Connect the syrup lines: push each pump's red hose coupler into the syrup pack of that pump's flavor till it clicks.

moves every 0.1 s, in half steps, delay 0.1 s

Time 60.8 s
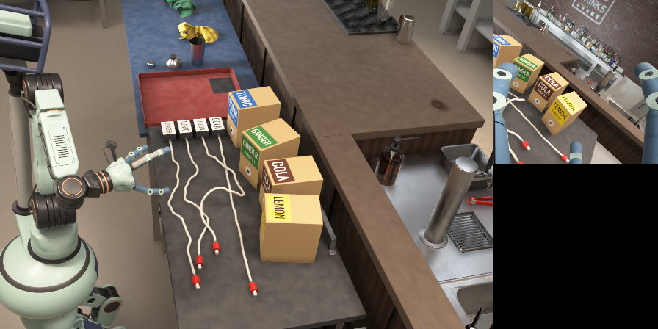C540 R462742536580507560560495420142t500418647i571541647m429541647e377715574

hold
B500502499
B501505496
B503511492
B505517488
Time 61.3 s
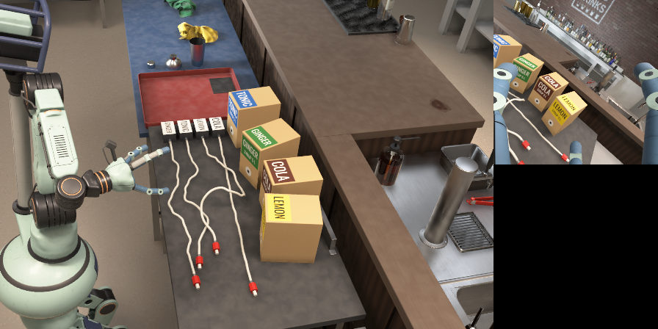C540 R462742536581507559559495420142t500418647i571541647m429541647e377715577

B506521484
B507525481
B508529479
B509532477
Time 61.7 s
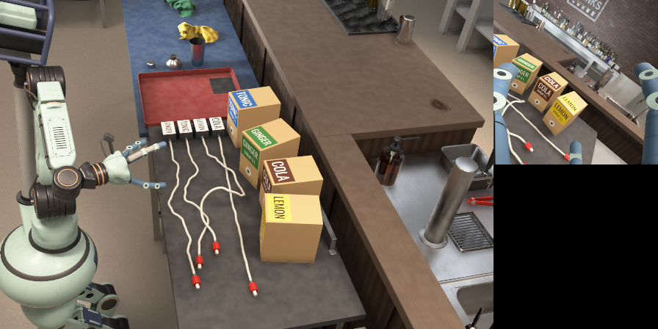C540 R459742542583507555555495417142t500418647i571541647m429541647e376715584

B510534475
B511535473
B511536473
B510535474
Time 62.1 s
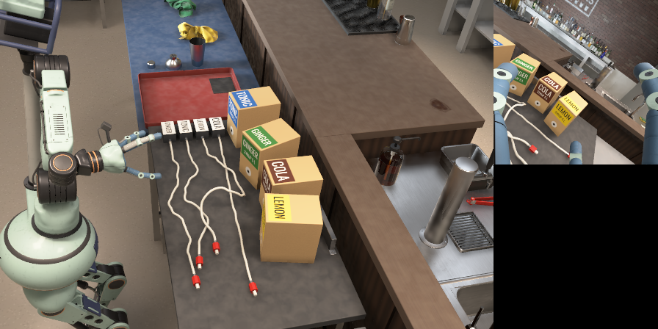C540 R455742552587507548549495413142t500418647i571541647m429541647e376715600

B509533476
B509531477
B508528479
B507525481
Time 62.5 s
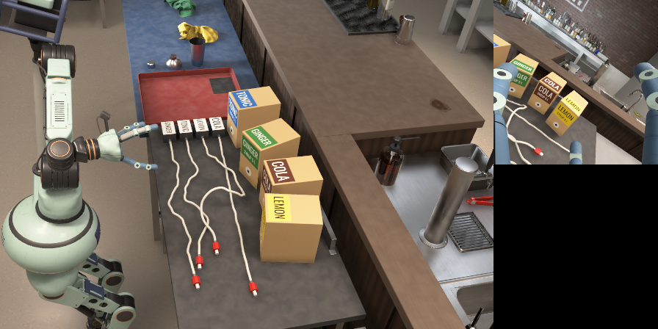C540 R452742563591507541541495409142t500418647i571541647m429541647e378715619

B505520485
B504515489
B503510493
B501505497
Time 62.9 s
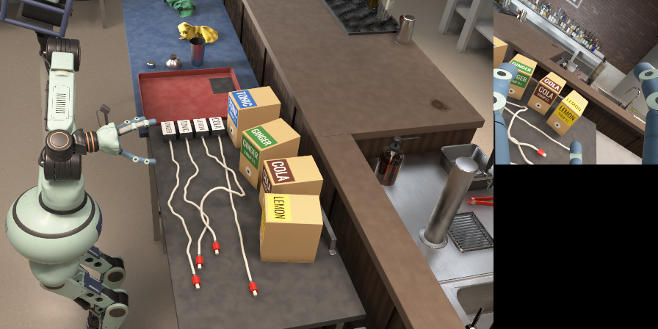C540 R451742568592507537538495408142t500418647i571541647m429541647e379715626

hold
hold
hold
hold
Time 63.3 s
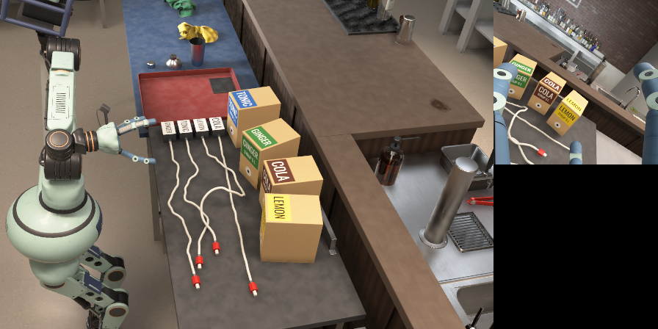C540 R451742567592507537538495408142t500418647i571541647m429541647e379715627

hold
hold
R507522499497496511500t500502500i498499500m502499500
R514550498492490524500t500512500i490494500m510494500
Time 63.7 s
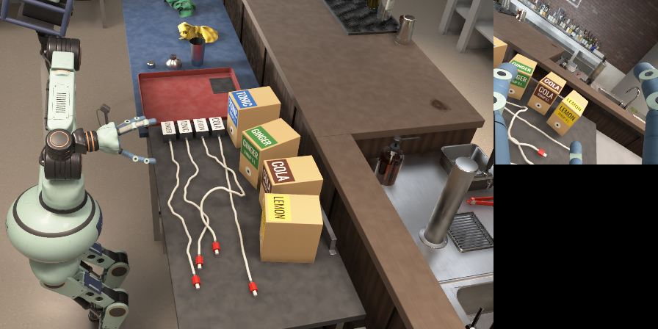C540 R451743568592508538538495408142t500418647i571541647m429541647e379715627

R520574495486486535500i490494500m510494500
R520592492479482543500t500510499i491495499m509495499
R516604491471476548500t500506499i491495499m509495499
R509606486465472548500t500505500i490495500m510495500
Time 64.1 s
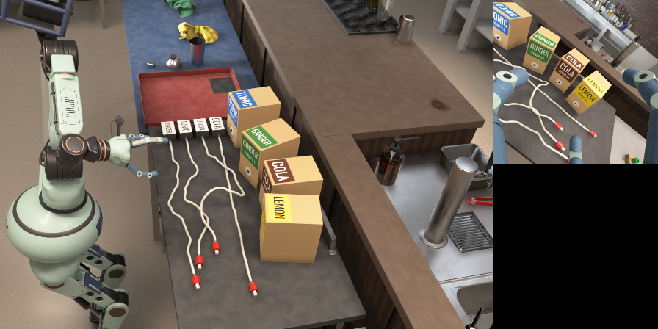C540 R455764567578543546553495415117t500433646i557533647m443533647e379712616

R505602479461470543500t500505500i489494500m511494500
R503594473458470540500t500507500i489494500m511494500
R504586466456468537500t500508500i490494500m510494500
R508578461456466532500t500509500i491495500m509495500
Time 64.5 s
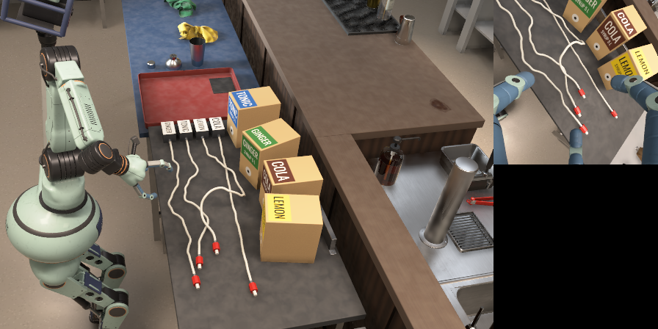C540 R456787560548577542573491433091t500441646i544526647m456526647e383711604

R511570455455464528500t500509500i496497500m504497500
R515560451453462526500t500509500i497498500m503498500
R525550450452460522500t500508500
R537544448452458516500t500503500i494496499m506496499
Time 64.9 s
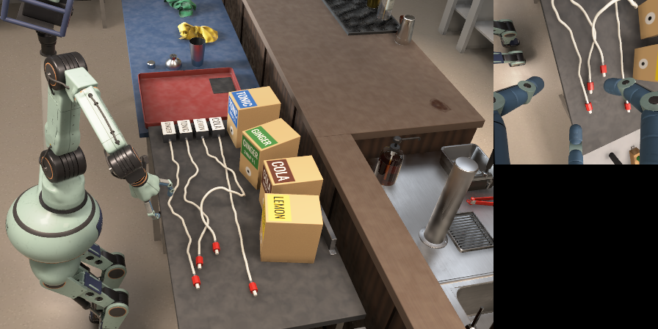C540 R458800551524594525590488457078t500451646i539523647m461523647e388711597

R546536450454456512500t500515498i479488495m521488495
R555532450454454512500t500506499i493496499m507496499
R566528456456454508500t500500501i506504501m494504501
R577534463456454505500
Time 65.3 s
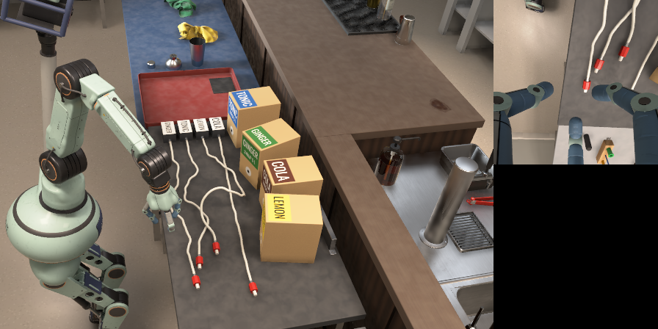C540 R471809538511599494599489499057t500460646i530517645m470517645e400715590

R582554474463460504500
R580576484472468501500t500499500
R565590495480478499500
R547592504490488498500
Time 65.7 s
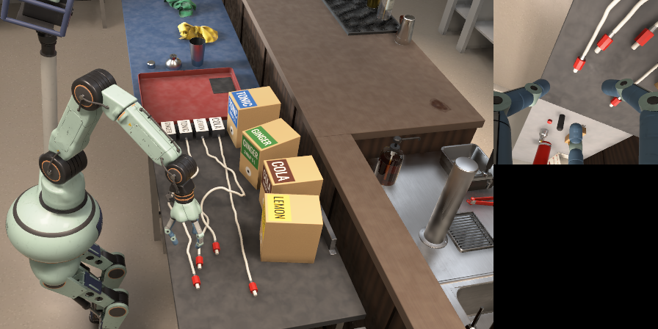C540 R486821533512596476597494524071t500457647i537522646m462522646e410719587

R526580508496494498500
R512562508
R505534506
hold
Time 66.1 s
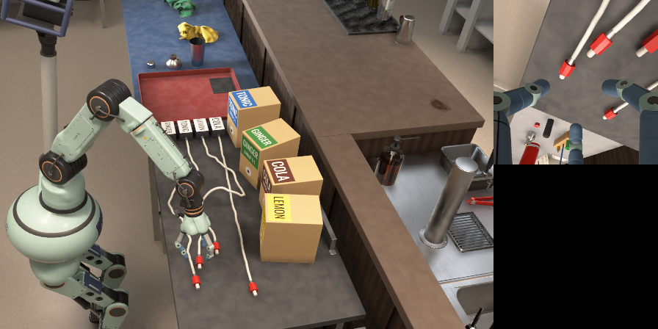C540 R492837534513595473596495529071t500456647i538522646m462522646e422726584

hold
hold
hold
R498520491t500506499i495497500m505497500
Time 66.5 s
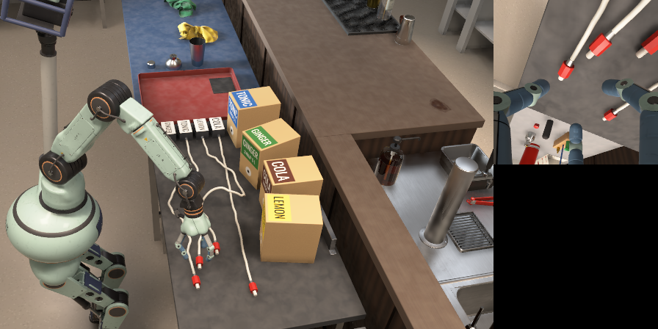C540 R492837534514595473596494528071t500456647i538522646m462522646e422726584

R495540480499500499500t500512499i490494500m510494500
R497558476499498499500t500512500i490494500m510494500
R497570479499498499500t500504499i495497499m505497499
R497574484t500516495i480488492m521488492
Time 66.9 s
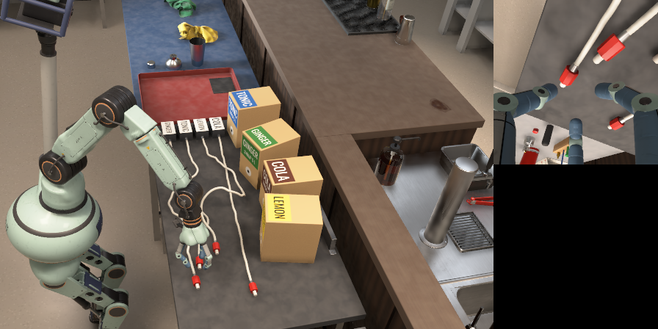C540 R492849530514595473595494529049t500468646i528517646m472517646e427731579

R498564491497500500500t500505499i494496498m506496498
R499552496t500515495i482489492m518489492
R499538499t500493503i508505504m492505504
R497520506
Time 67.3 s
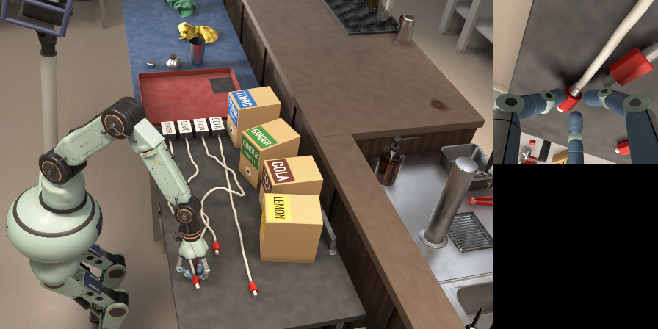C540 R491860528515595471595494529020t500479643i515508641m486509641e433736576

R494512514t500489504m486507506
R495506515i509504503m494503502
R495502515t500499501i509503503
Rt500501500i507502502m500499500
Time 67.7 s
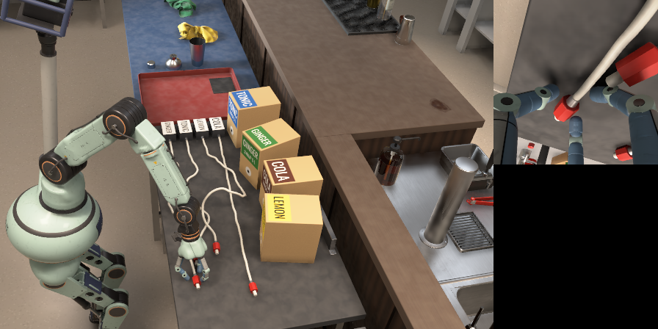C540 R490862531515595472595494529044t500469647i523515646m473516647e433736577

Ri508502502
hold
Ri508502502m501500500
hold
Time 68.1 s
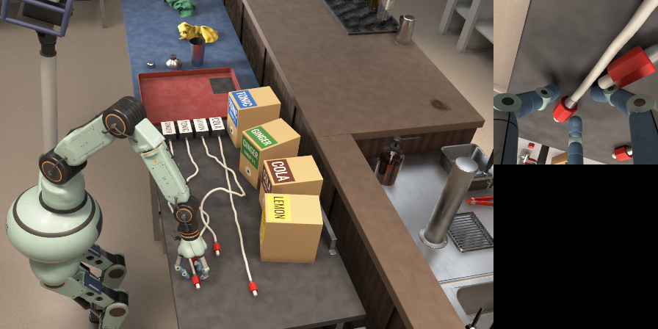C540 R490862532515595472595494529043t500470647i524515646m474515647e433736577

Rt500505500i501498502m505498500
Ri498497501
Rt500505500i497497501m504497500
R500502500t500505500i496497500m504497500
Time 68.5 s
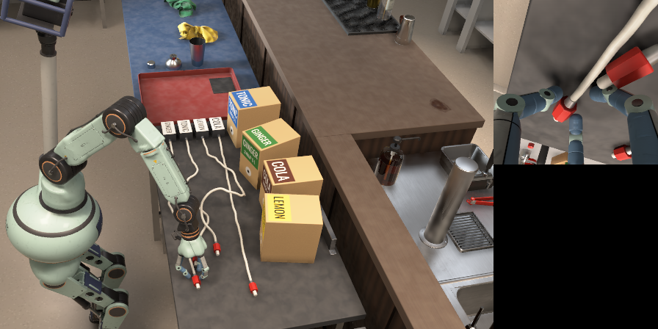C540 R490862532515595472595494529035t500475647i521513647m478513647e433736577

Rt500505500i496497500m504497500
Rt500505500i496497500m505498500
Rt500505500i496497500m505498500
Rt500500499i496497500m500500499
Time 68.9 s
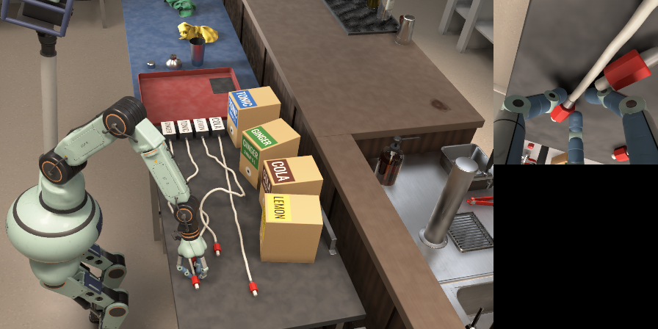C540 R490862532514595472595494529025t500480647i517510647m482511647e433736577

Rt500499500i496497500
Ri496497500m499499499
Ri496497500
Ri496497500
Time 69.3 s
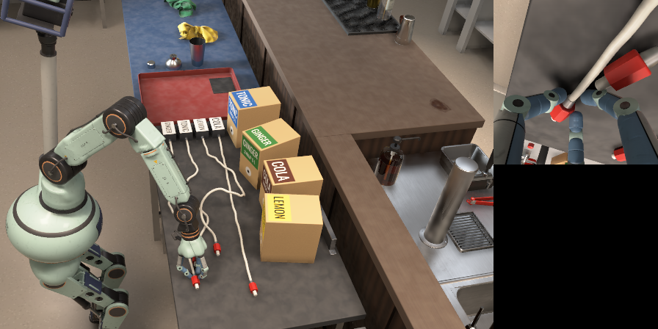C540 R490862532514595472595494529022t500479647i512507647m481511646e433736578

Ri495497500
Ri495497500
Ri495497499
Ri495497499
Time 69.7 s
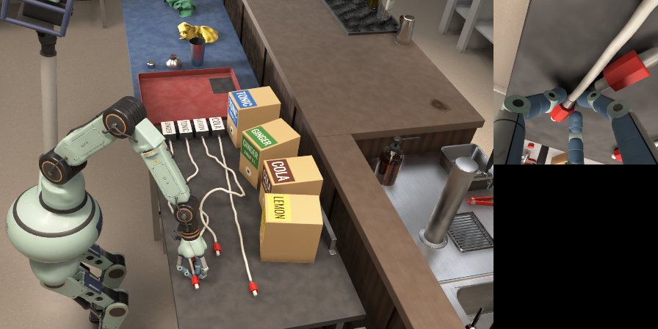C540 R490862532514595472595494529019t500478647i508504647m481511646e433736578

Ri494497499
hold
Ri494497499
Rt500514494i486491489m514492493
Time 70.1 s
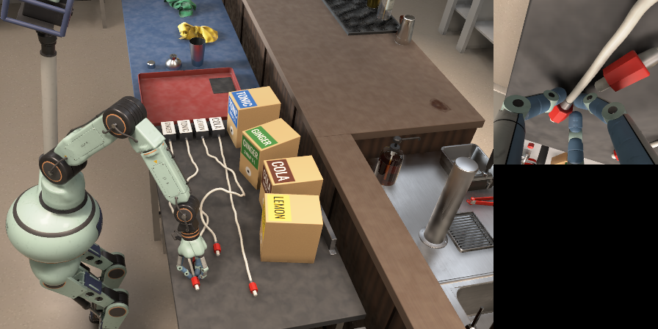C540 R490862532514595472595494529016t500478647i504503648m481511646e433736578

Rt500521490i477486481m523487487
Rt500522489i477485479m523487486
Rt500524487i474483475m520488486
Rt500527484i471481470m523487483
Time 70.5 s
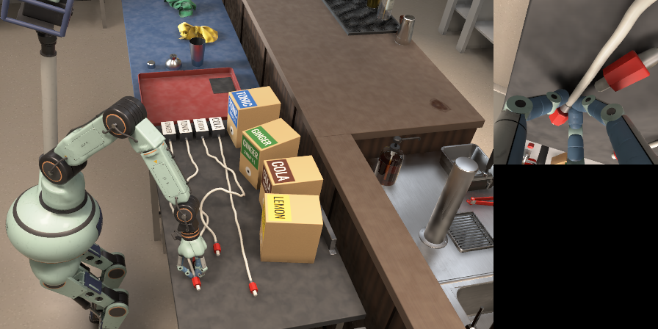C540 R490862532514595472595494529004t500482646i501503646m491505642e433736578

hold
Rt500527484i470480470
hold
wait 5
R500482500
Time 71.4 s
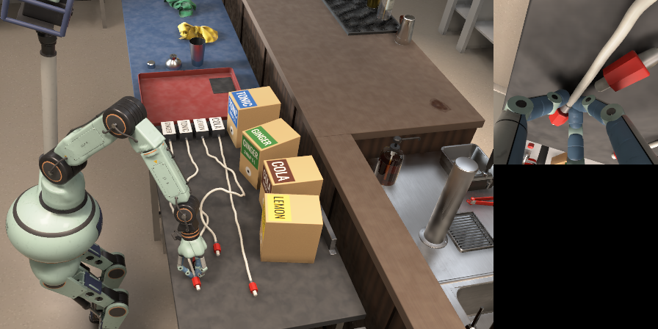C540 R490862532514595472595494529004t500483646i501503646m492505642e433736578

R501462501
R501442507500492500500
R502426514500484500500
R503420527500476500500t500529482i468479466m524486480
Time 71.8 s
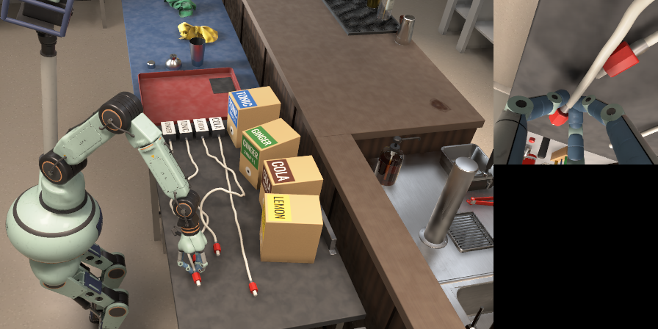C540 R490852533516595472594494533004t500483646i501503646m492505642e426730581

R505424541500468500500t500532479i466478461m527484476
R509442557499464501500t500535476i463476455m530482471
R511462568499464501500t500536474i462476452m532482469
R511478574499464501500
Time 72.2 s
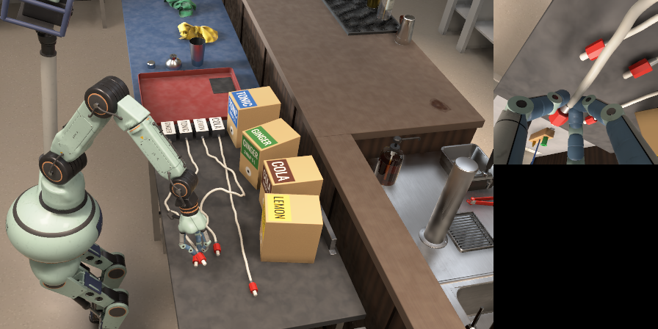C540 R492838543522594476583495555003t500483646i501503645m492505641e417723588

R511486574500464500500
R511490571501464501500
R511494571501464501500
R512496570500464500500t500534476i463476456m530483472
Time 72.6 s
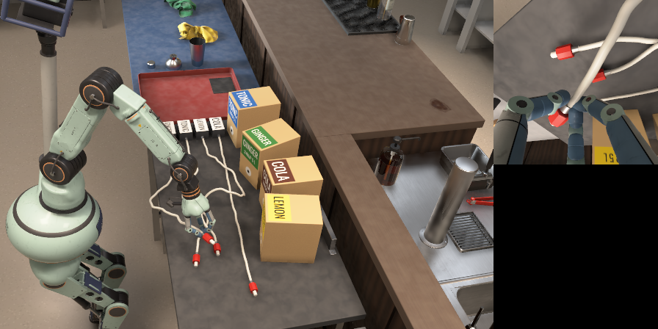C540 R494835558527594481568496573003t500484646i501503645m492505641e414721592

R511496568499464501500t500529481i468479465m525486479
R509498567500466500500t500526484i470480470m522487483
R511498568500464500500
R511498566500464500500t500527484
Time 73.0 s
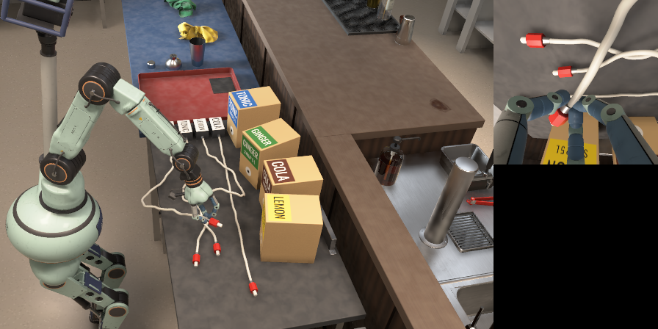C540 R497834573531594487546497589003t500483646i501503646m492505641e412719596

R511500566500464500500
R511502568500464503500
R511502568500464503500i470480469
R511502568500464500500
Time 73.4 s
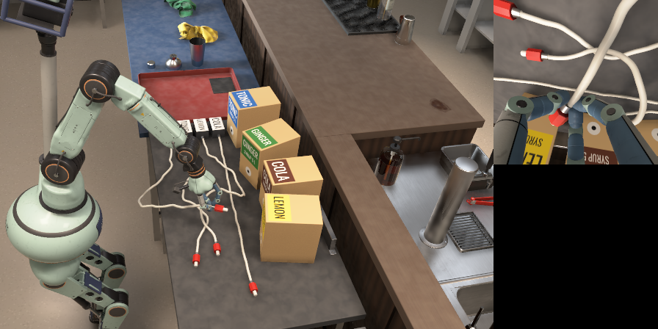C540 R500834590532595496516498599003t500483646i501503646m492505642e413720599

R511504568500464500500
R512504570500464500500
R513506574500464500500
R513510574500464500500
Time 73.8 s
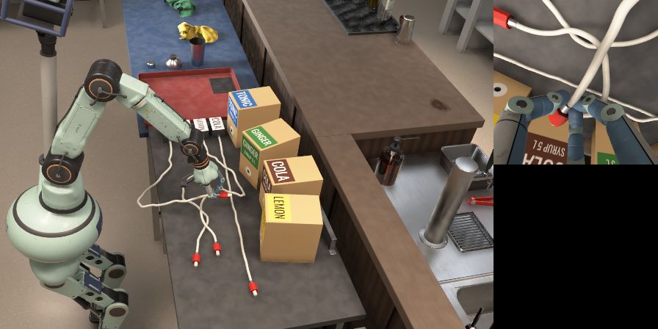C540 R502835604532595503492499600003t500483646i501503646m492505642e414721602

R513514577500464500500
R516520580500464500500
R517528582500464503500t500529482i468479466m524486480
R520542579500468503500t500527483i470480469m522487482
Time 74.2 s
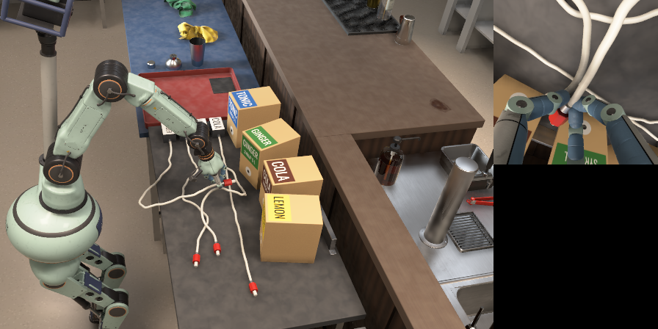C540 R505839623529595512462500593003t500483646i501503646m492505642e422725607

R525556575500474500500
R532556565t500528482i468479466m524486480
R537546556501496499500t500532479i465478461m527484476
R535532539t500535476i463476455m530482471
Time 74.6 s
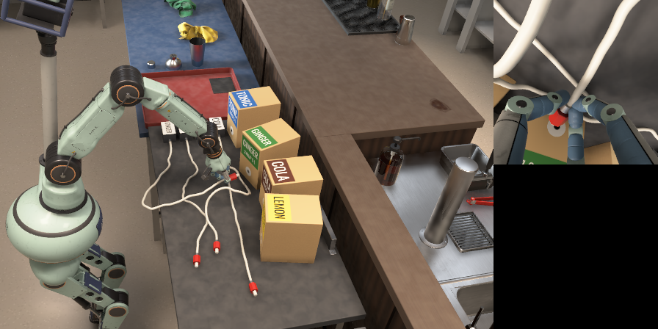C540 R510849638526595515449500586003t500483646i501503646m492505642e430732612

R528520525t500536474i462476452m532482469
R516508512t500534476i463476456m530483472
Rt500529481i467479465m525485479
Rt500527484i470480470m522487483
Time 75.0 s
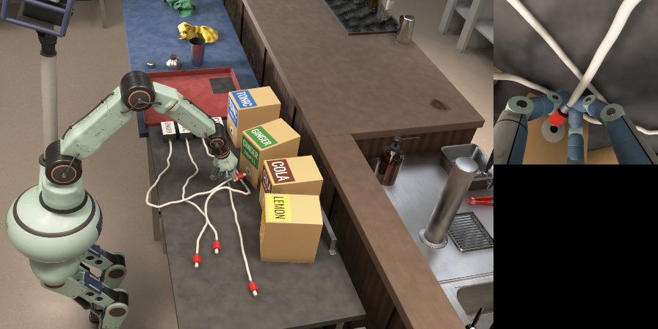C540 R517854644527595516448500586003t500483646i500503646m492505641e436738616

hold
Ri470480469m522487482
R501496507
R502494511499498501500
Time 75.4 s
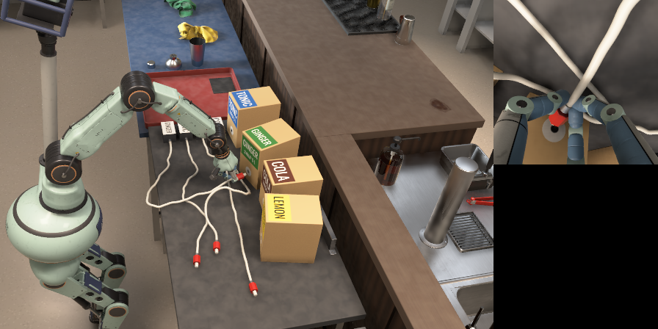C540 R517853645527595516448500586003t500483646i501503646m492505642e436738616

R505496512
R507498510
R511502512
R514504512
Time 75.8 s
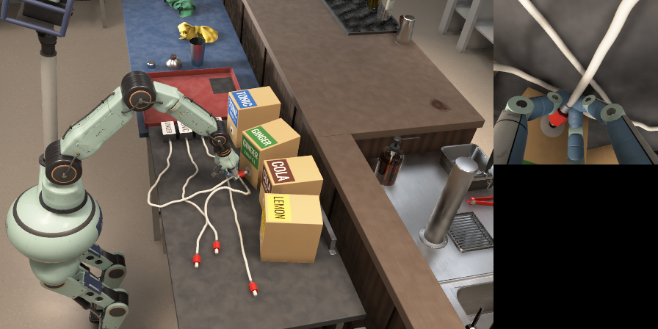C540 R518853647526595516448500585003t500483646i501503646m492505642e437740617

R515502511
R515500511
hold
R506498503500500500500t500530481i467478464m526485478
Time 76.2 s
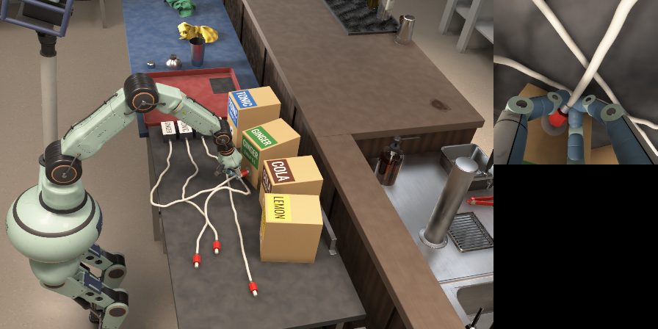C540 R520853649526595516447500585003t500483646i501503646m492505642e438742618

R506498503t500533477i464477457m529483473
Rt500536473i462476451m532482468
R511500506
R537500523t500536474
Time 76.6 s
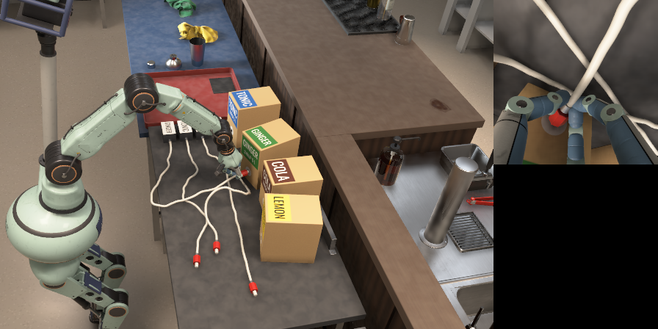C540 R521853649526595516447500585003t500484646i501503645m492505641e439742618

R556500535
R538498525
R518500511m531481469
R508498503
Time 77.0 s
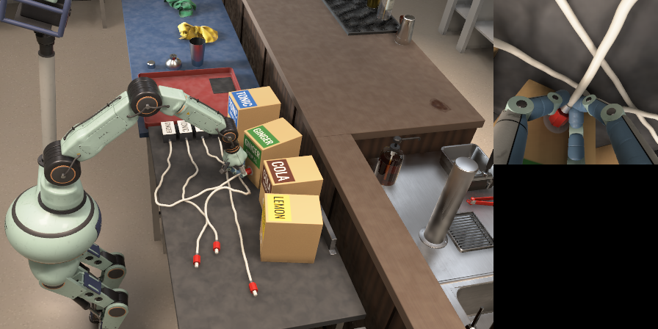C540 R525853651524596515448500585003t500484646i501503645m493505641e442746620

hold
hold
R507500505500500500500t500535475i462476453m531482470
R501502504t500523485i475483473m520488483
Rt500496498i504500495m493504501
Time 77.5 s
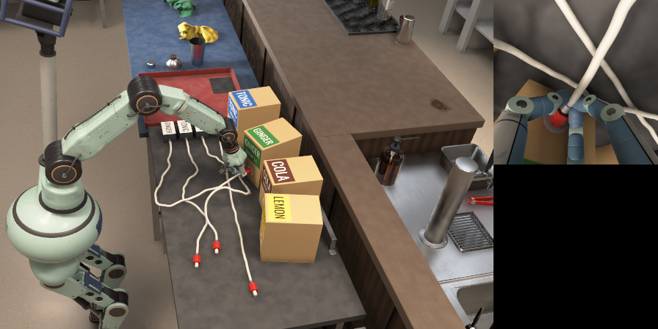C540 R524853651525596515448500585003t500483646i501503645m492505641e441745620

Rt500475501i534518501m472516505
Rt500472502i540521502m469518506
R501496499t500477501i534518502m470514505
R497480494t500492500i515508500m486507501
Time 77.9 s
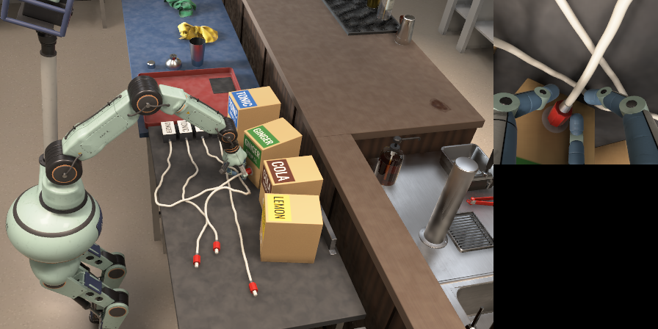C540 R524854652525596515448500585058t500459647i531518647m471518646e441745620

R493456490500502500500t500499500i503502500m488505500
R487436477500508500500m489504500
R478430458500518500500t500501500i499499500m491502500
R473436438500534500500t500501500m499500500
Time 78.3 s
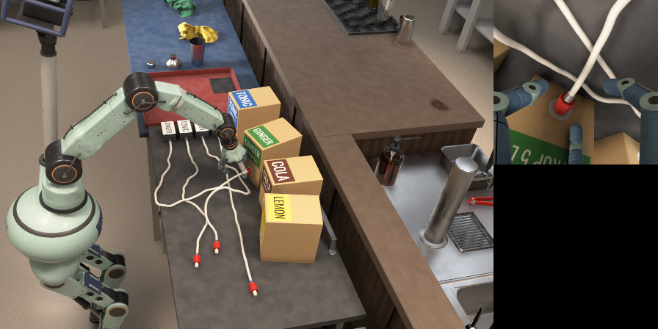C540 R523845649525596515450500586075t500455647i539523647m460523647e437739618

R470450425503548500500m503498500
R470466419503552500500m504498500
R471478418500552500500m503499500
R474486421500552500500
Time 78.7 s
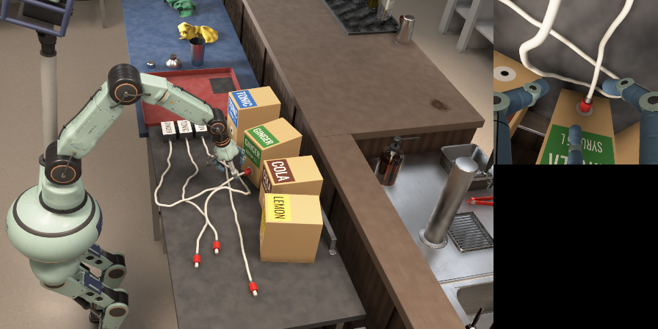C540 R516834631530595506485498599073t500456647i538522646m460522647e424727610

R475490425501552499500
R475494425501554499500
R475496428500554500500
R477496429500552500500
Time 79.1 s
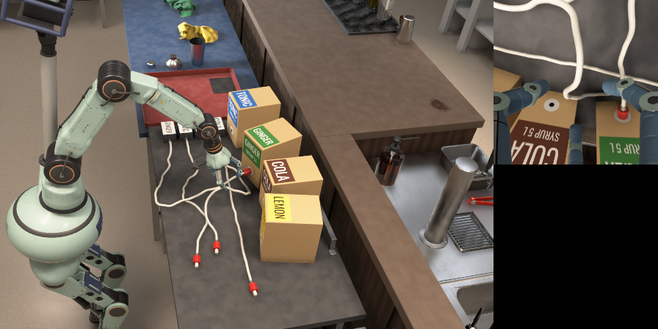C540 R510832614531595496524496597073t500456647i538522646m461522647e419723606

R477498427500554500500
R477498429501552499500
R477500429501552499500
R477504429500552500500
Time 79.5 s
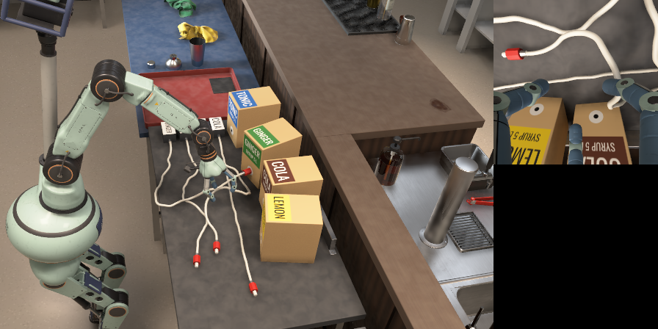C540 R505831598528595485560495580073t500456647i538522646m461522647e416722603

R477506427500554500500
R478508425501552499500
R477512424501552499500
R474520421500552500500
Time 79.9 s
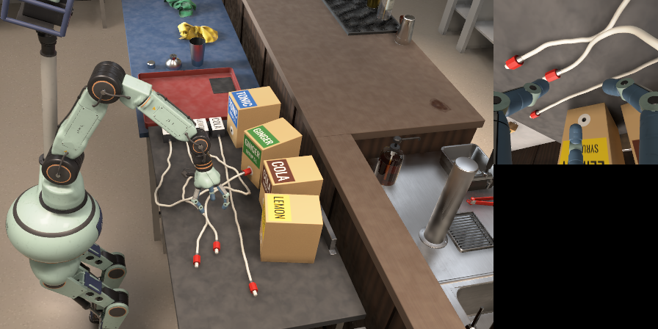C540 R500832583522595477584493554073t500456647i538522646m461522647e416722600

R473526419500552500500
R475534422501548499500
R478538428501542499500
R482534444500526500500
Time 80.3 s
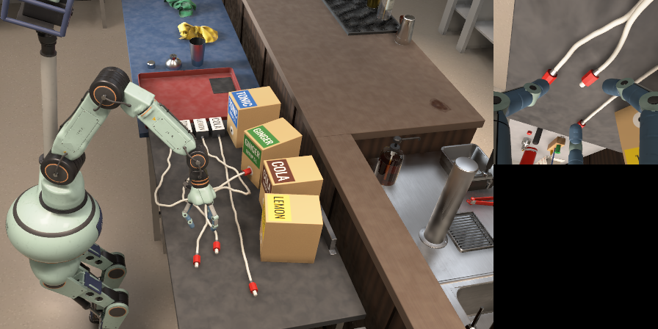C540 R493839563511595472599492514073t500456647i538522646m461522647e422725594

R486528461500512500500
R492516480
hold
R500500500
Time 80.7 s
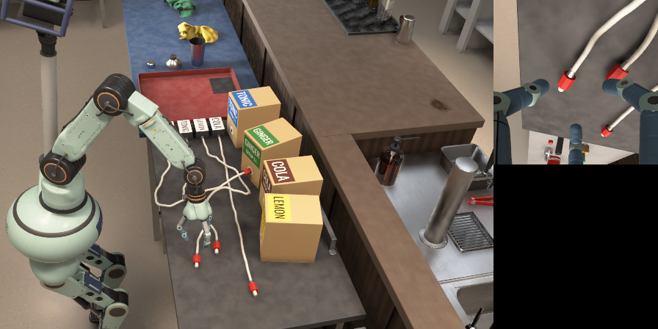C540 R491844556509595471600492505073t500456647i538522646m461522647e423726592

hold
R500504500t500505500i496498500m504498500
R500522494497500500500
R501544489t500505500i496498500m504497500
R502560490497502500500t500505500i496498500m504497500
